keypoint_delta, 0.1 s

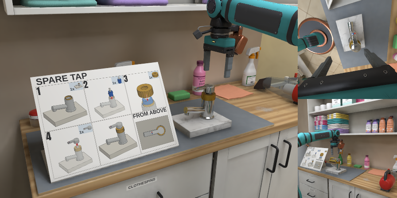R 246 247 956, 0 100 0, -47 0 88, 100. Base. Camera 486, 0 35 94, 100 0 0

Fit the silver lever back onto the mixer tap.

R505490488500500500500501500 B500500500
